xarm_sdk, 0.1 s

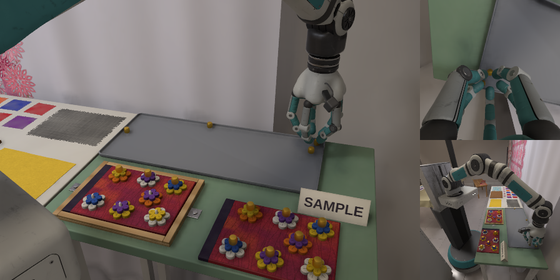R 746 -63 55, -1 0 -100, 28 96 0, 24, tips 0 -19 146, 19 -6 147, 12 16 146, -12 16 147, -19 -6 147. Base. Camera 65 -366 491, 63 56 -53, 65 -76 -3
arm.set_servo_cartesian([746.1, -62.8, 54.6, -179.8, -0.4, 163.9])
arm.set_gripper_position(127)
arm.move_thumb(0.0, -19.5, 146.3)
arm.move_index(18.9, -6.2, 146.9)
arm.move_middle(12.0, 16.2, 146.4)
arm.move_ring(-11.7, 15.9, 146.6)
arm.move_little(-18.8, -6.4, 146.8)
base.move(0.0, 0.0, 0.0)

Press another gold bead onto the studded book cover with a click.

arm.set_servo_cartesian([747.2, -62.2, 54.0, -180.1, 0.0, 164.2])
arm.set_gripper_position(128)
arm.move_thumb(0.0, -19.3, 146.3)
arm.move_index(18.8, -6.1, 147.0)
arm.move_middle(12.0, 16.3, 146.3)
arm.move_ring(-11.5, 15.3, 145.8)
arm.move_little(-18.0, -5.6, 146.2)
base.move(-0.1, 0.0, 0.0)
